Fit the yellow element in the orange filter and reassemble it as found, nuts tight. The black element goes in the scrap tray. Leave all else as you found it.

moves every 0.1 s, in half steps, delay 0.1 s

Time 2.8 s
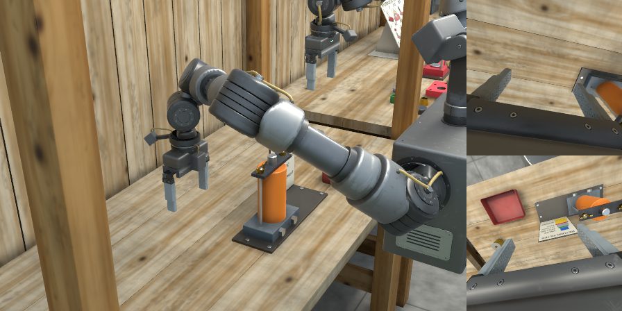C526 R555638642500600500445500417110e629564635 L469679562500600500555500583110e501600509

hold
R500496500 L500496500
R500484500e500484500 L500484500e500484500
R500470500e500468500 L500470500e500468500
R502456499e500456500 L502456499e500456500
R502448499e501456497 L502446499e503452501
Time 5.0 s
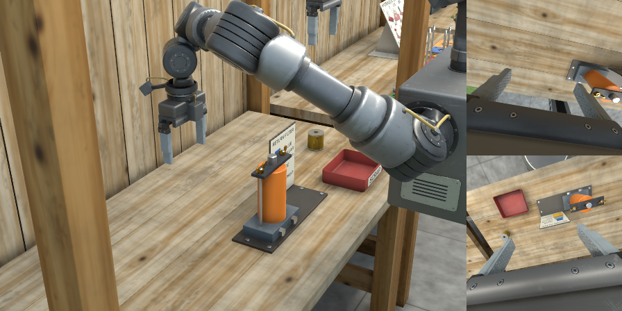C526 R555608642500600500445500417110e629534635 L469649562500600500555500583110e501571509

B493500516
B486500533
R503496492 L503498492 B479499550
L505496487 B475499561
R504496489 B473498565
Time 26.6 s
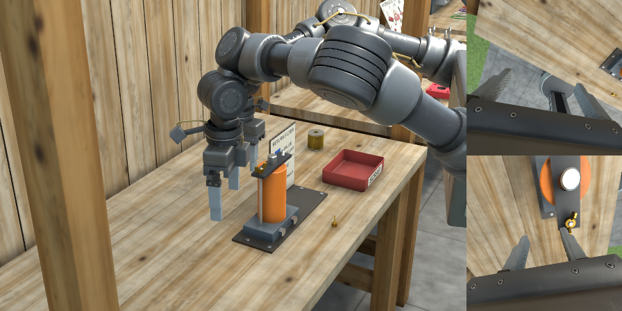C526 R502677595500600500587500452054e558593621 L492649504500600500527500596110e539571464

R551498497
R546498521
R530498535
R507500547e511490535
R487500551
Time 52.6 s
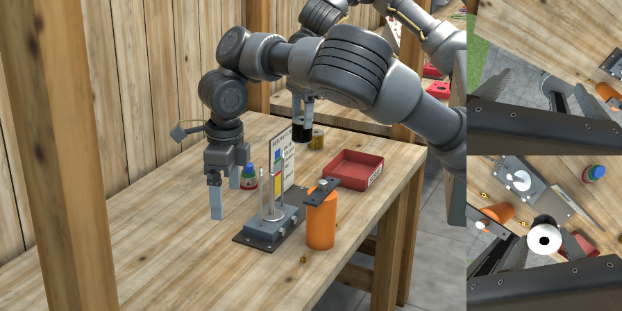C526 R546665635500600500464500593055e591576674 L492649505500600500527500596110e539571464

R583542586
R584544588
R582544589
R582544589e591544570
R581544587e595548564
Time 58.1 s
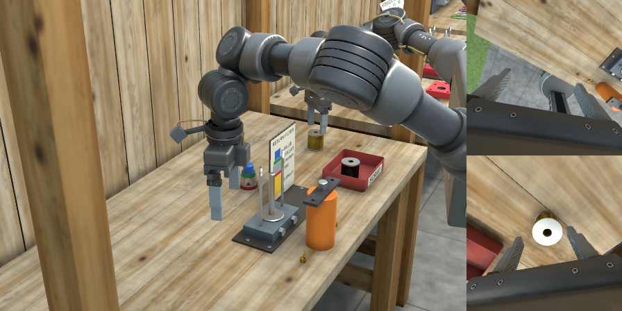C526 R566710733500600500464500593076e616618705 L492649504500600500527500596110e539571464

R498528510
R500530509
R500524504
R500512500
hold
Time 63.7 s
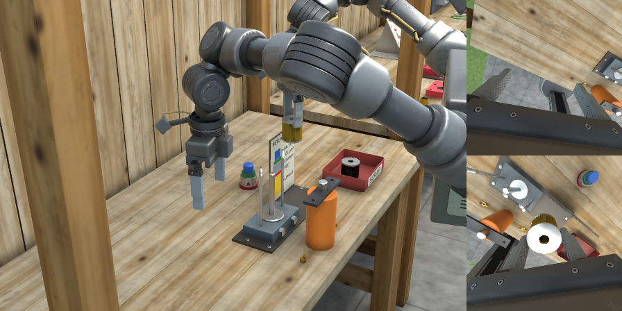C526 R532660626500600501469500595055e580573663 L484649514500600500532500595110e529571471

R442480401
R449520417
R461562441
R480576469
R494564492
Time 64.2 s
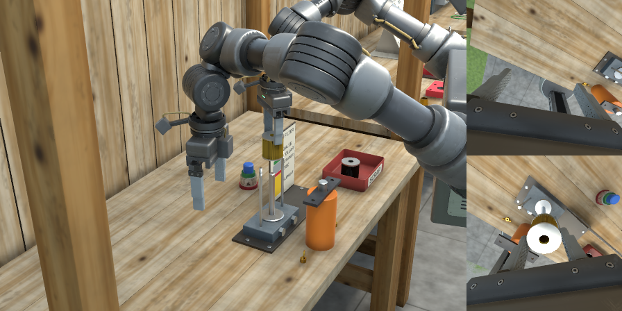C526 R520667607500600501469500595055e567579645 L484649514500600500532500595110e529571471

R501538502
hold
hold
R502500499
hold
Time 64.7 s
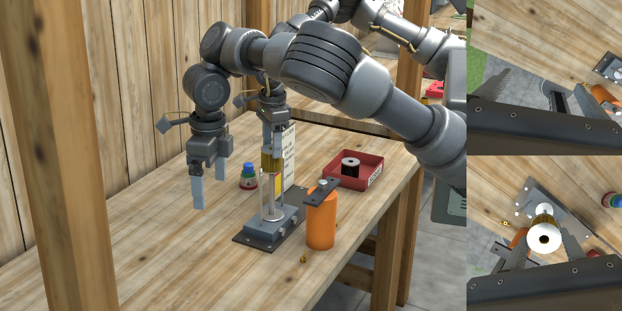C526 R520672607500600500469500595055e565582646 L484649514500600500532500595110e529571471

R501508502
R502522504
R503536503
R503542501
R500550500
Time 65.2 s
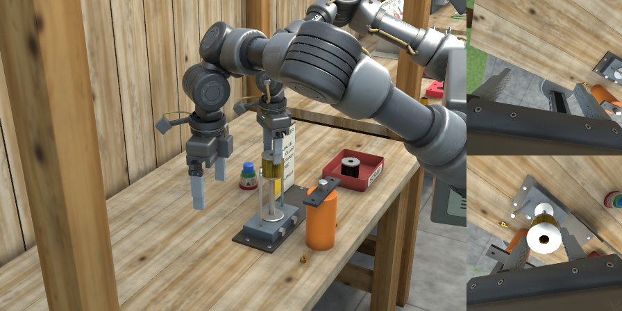C526 R521678608500600500469500595055e563587647 L484649514500600500532500595110e529571471

R499560498
R500570500
R500574500e482546499
R500572500e483544496
R500570500e485544496
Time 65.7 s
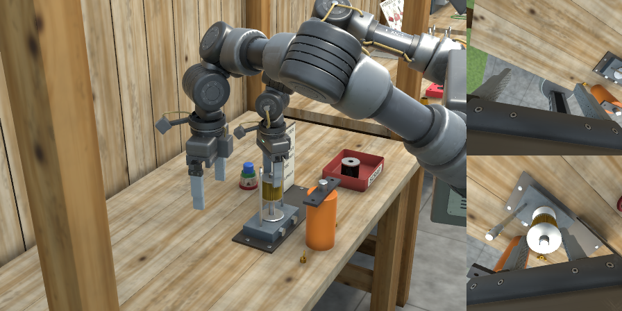C526 R520696608500600500469500595055e559598647 L484649514500600500532500595110e529571471

R502558499
R502542499
R500524500
R500510500
hold
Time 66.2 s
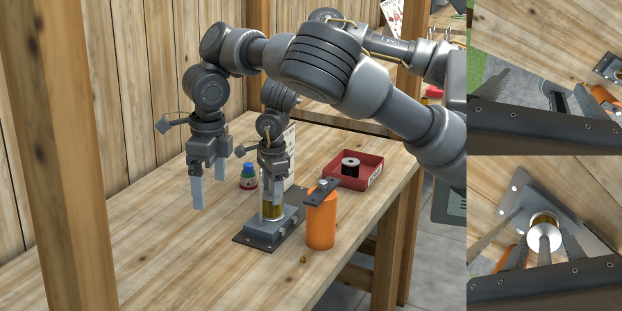C526 R521706608500600500469500595055e557605647 L484649514500600500532500595110e529571471

hold
hold
R500504500500500500521
hold
hold
hold
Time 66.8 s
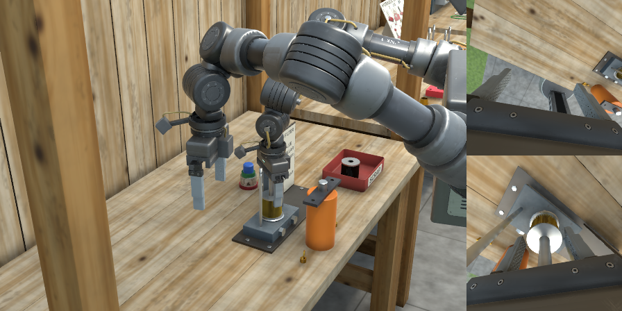C526 R520706607500600500469500595076e557605646 L484649514500600500532500595110e529571471

hold
hold
R502482499
R500454500
R498418505500500500503
R494390511
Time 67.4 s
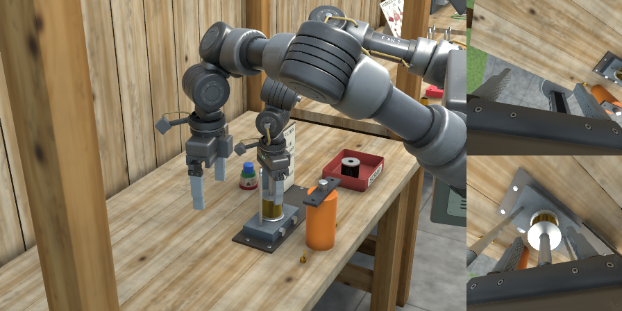C526 R520700608500600500469500595076e559599647 L484649514500600500532500595110e529571471

R484390533
R468412566
R452454595499500498500
R442494612
R443522614
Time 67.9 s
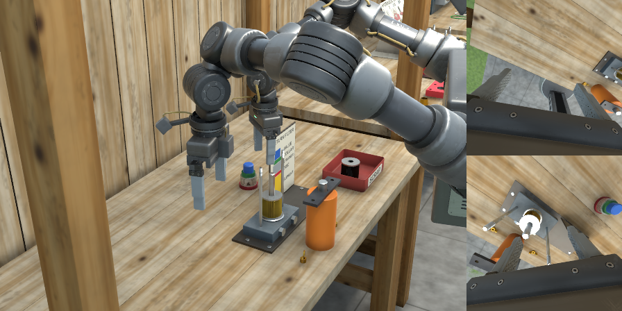C526 R513679623500600500469500595079e564589652 L485649514500600500532500595110e529571471

R450534607
R463538601e492546521
R479542598e495558533
R495546600
R508550599
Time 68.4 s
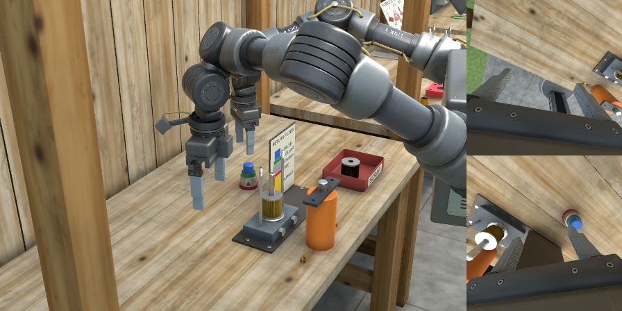C526 R503688650501600499469501595079e563601659 L484649514500600500532500595110e529571471

R513552586e514546546
R514552564
R511554541
R503556518
R502546506
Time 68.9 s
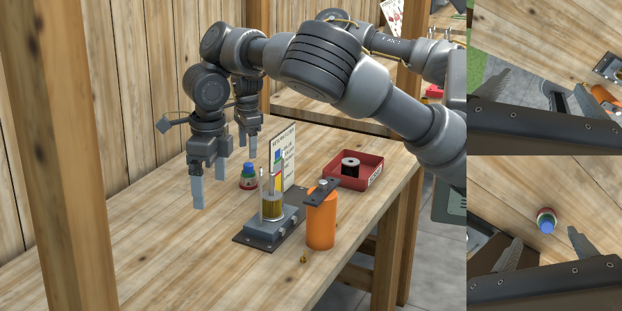C526 R506702668500600500469501595079e565612667 L484649514500600500532500595110e529571471

R500520500
hold
hold
hold
R500532500
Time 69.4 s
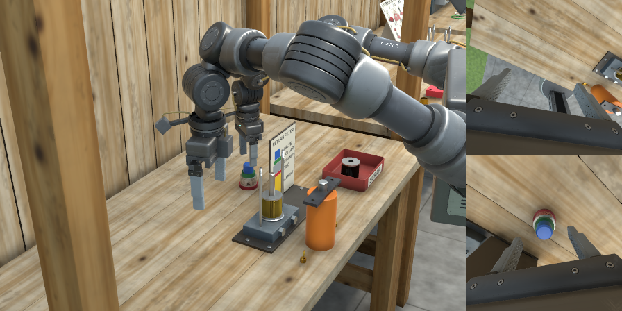C526 R506706668500600500469500595079e565614667 L484649514500600500532500595110e529571471

R500564500
R502586499
R500582500e492568492
R502570499e499564492
R501548502501500502500e498544496
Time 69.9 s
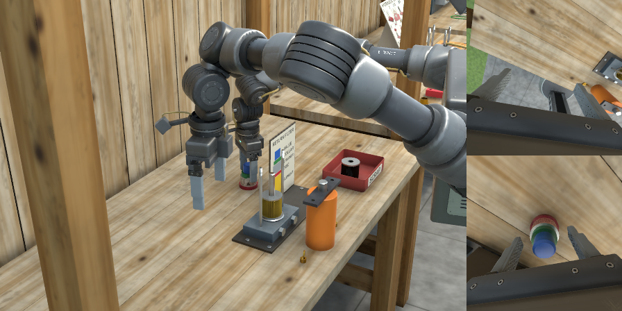C526 R506724668501600500469500595079e563629665 L484649514500600500532500595110e529571471

R500524500
hold
R500498500
R500498500500500500468
hold
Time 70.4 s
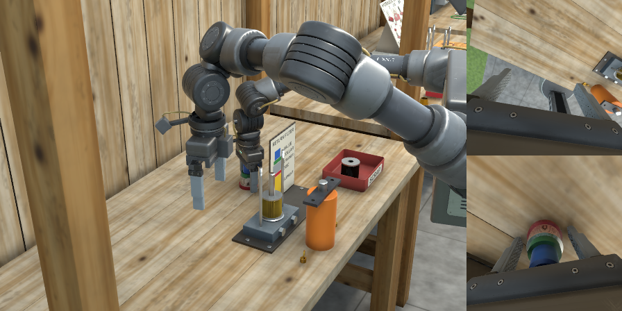C526 R506728668500600500469500595079e563631665 L484649514500600500532500595110e529571471

hold
hold
hold
hold
R500496500
R500478500
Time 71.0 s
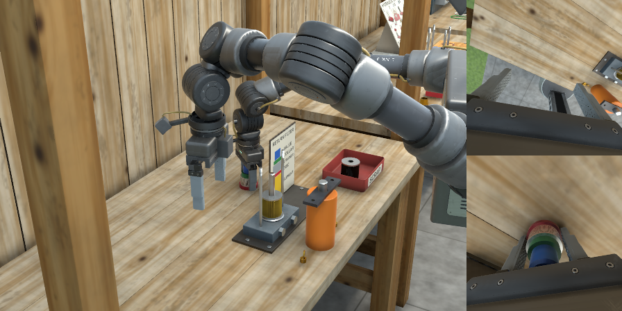C526 R506728668500600500469500595056e563631664 L484649514500600500532500595110e529571471

R500454500
R500426500
R502406499
R502394499
R502388499
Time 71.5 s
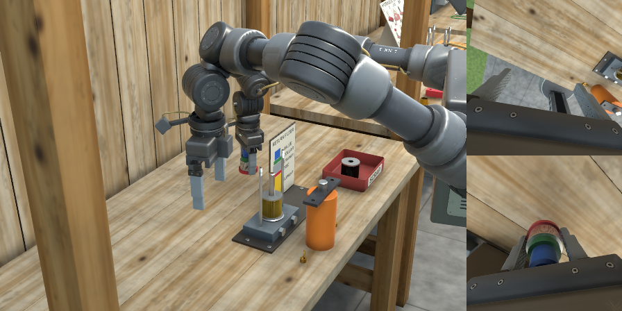C526 R506709668499600500469500595056e565618668 L484649514500600500532500595110e529571471

R502390499
R502388495
R504392483
R507396466e513424484
R514412442e515422480
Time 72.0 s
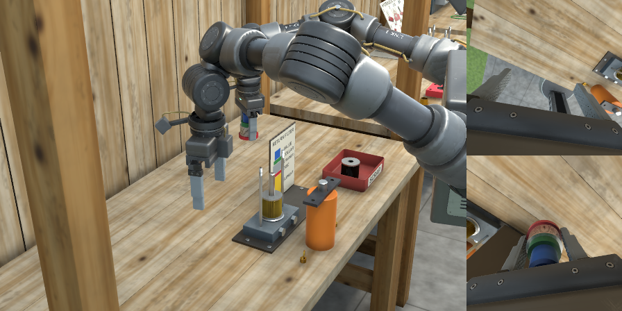C526 R507681665499600500469500595056e568599667 L484649514500600500532500595110e529571471

R521430421e515430478
R524454405e509452481
R525474398e504464479
R526488395e499470472
R525492391e495478467
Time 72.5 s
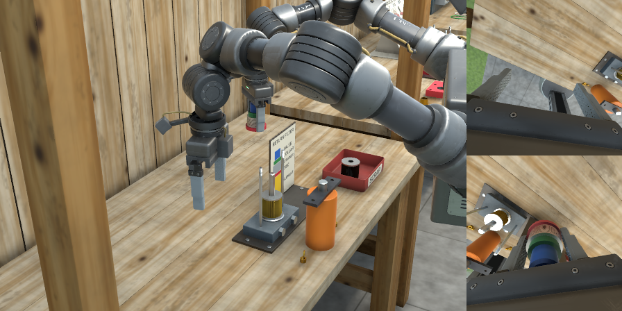C526 R513670641500600501469499595056e570586661 L484649514500600500532500595110e529571471

R527494390e487488464
R528494392e484492463
R525500398e483496461
R523514407
R517540429
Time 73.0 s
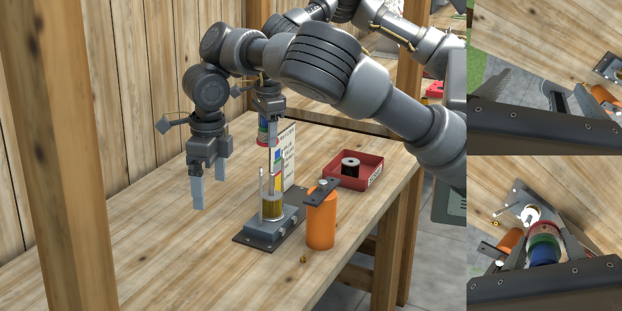C526 R519670613500600501469499595056e566584651 L484649514500600500532500595110e529571471

R511562456
R505562481
R502548495
R500524500
hold
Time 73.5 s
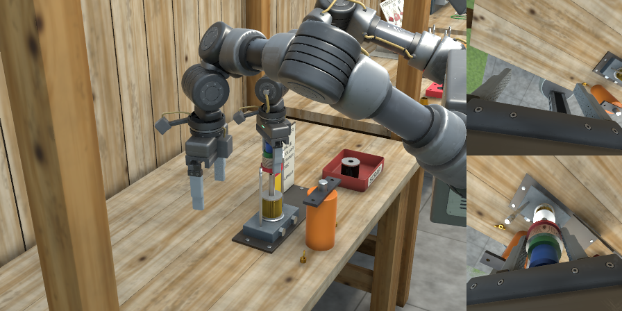C526 R520683608500600500469500595056e561593649 L484649514500600500532500595110e529571471

hold
hold
hold
R501514502
R501528502
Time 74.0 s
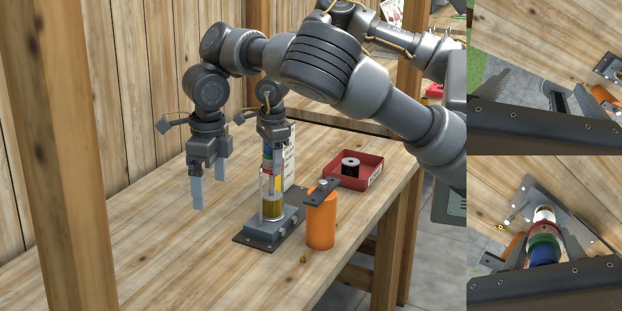C526 R520684607500600500469500595056e561593649 L484649514500600500532500595110e529571471

R501534502
R501530502
R500534500
R502538499
R502544499
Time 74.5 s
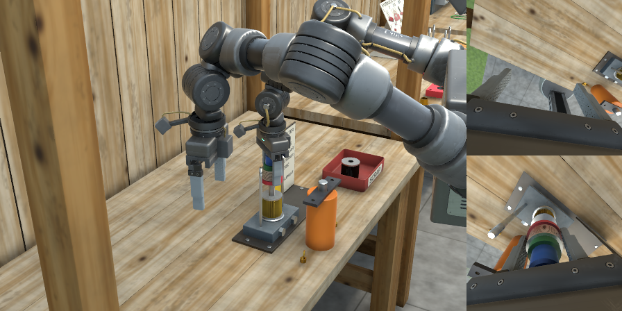C526 R520694608500600500469500595056e559600649 L484649514500600500532500595110e529571471

R500544500
R500538500
R501528502
R502514499
R500502500
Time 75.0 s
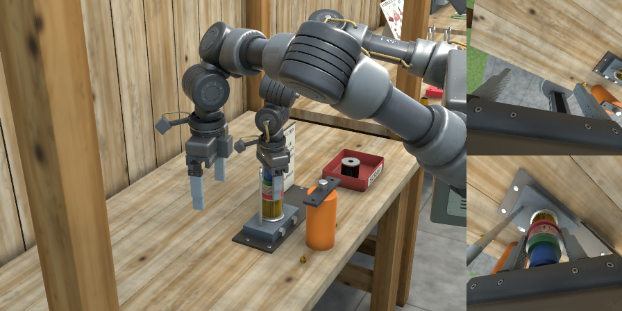C526 R520702608500600500469500595056e557606649 L484649514500600500532500595110e529571471

hold
hold
R500502500500500500522
hold
hold
hold
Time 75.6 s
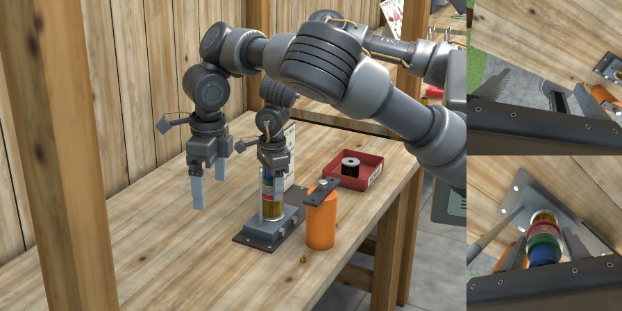C526 R521703608500600500469500595077e557606649 L484649514500600500532500595110e529571471

hold
hold
R500496500
R500474500
R500448500
R501420502e517438499
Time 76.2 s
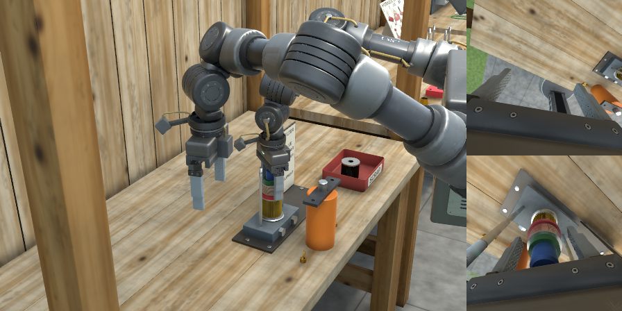C526 R520697608500600500469500595078e558603649 L484649514500600500532500595110e529571471

R503404501500498500520
R507406497500490500500
R514426492500480500500
R530454483500474500500
R546470471499470498500
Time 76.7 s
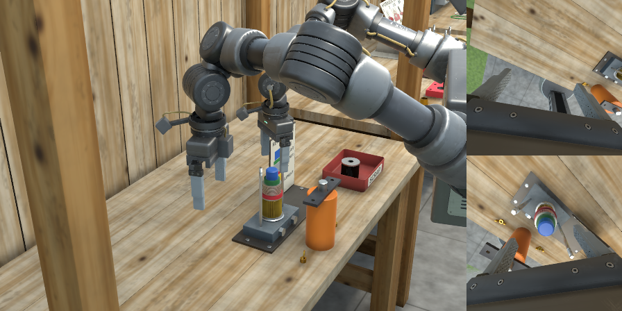C526 R524677606499600500458500591098e564588649 L484649514500600500532500595110e529571471

R569478457501462497500
R584482446500458500500
R589484444500456500500
R588488447500458500500
R569502459499462498500
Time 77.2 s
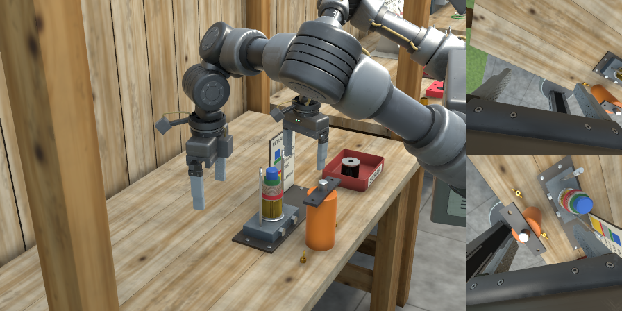C526 R544672593499600500428499569098e566581647 L484649514500600500532500595110e529571471

R550520470499466498500e493498479
R527536482499474498500e487514484
R510540493500484500500
R502528499
R501512502500498500500
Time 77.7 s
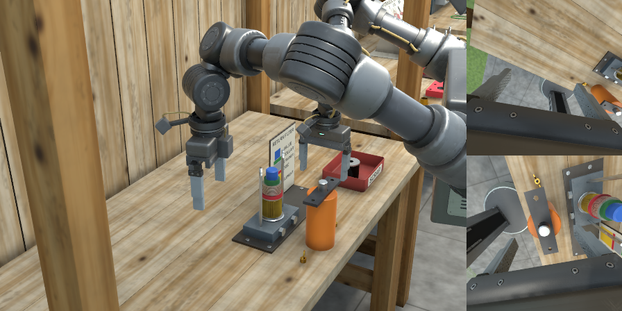C526 R551680588499600500415499553098e563584643 L484649514500600500532500595110e529571471

hold
hold
hold
R499530498
R500562500
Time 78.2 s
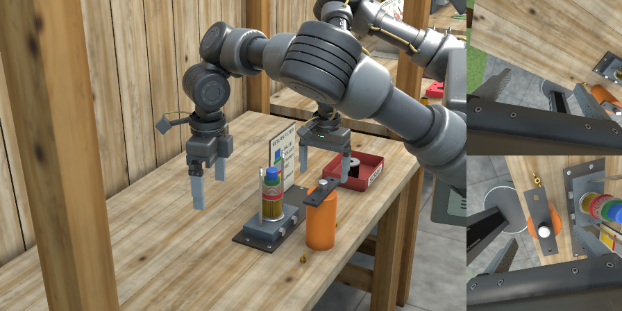C526 R551682588499600500415499553098e562586643 L484649514500600500532500595110e529571471

R500584500
R500584500499500498500
R500570500
R500548500
R502526499
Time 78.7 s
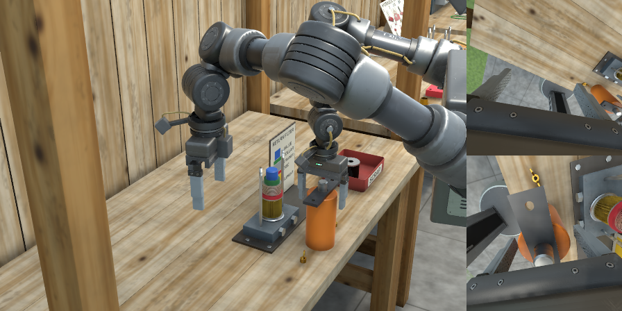C526 R551701588501600500415501553098e556601642 L484649514500600500532500595110e529571471

hold
hold
R501498502500500500467
hold
hold
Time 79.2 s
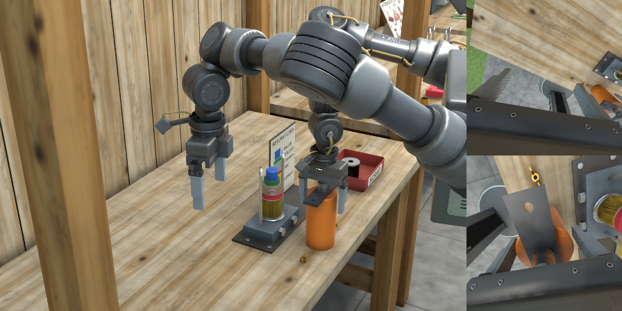C526 R551702589501600500415501553078e556602642 L484649514500600500532500595110e529571471

hold
R500496500
R500474500e507472497
R500444500
R501410497
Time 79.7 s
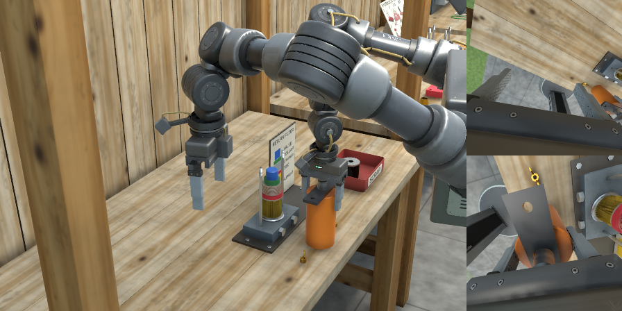C526 R551697589501600500415501553076e557597642 L484649514500600500532500595110e529571471

R502384499
R493374505
R481380512
R463386520
R448396531501502502500
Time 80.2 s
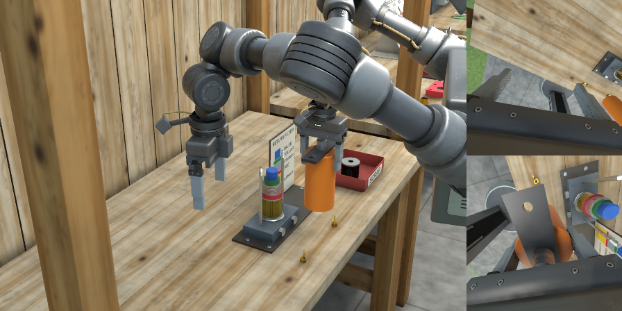C526 R547668591501600500415501553076e568577646 L484649514500600500532500595110e529571471

R432412540e535452506
R422424547e528462499
R419436550e519470488
R421444549e519464472
R431464543e509474470
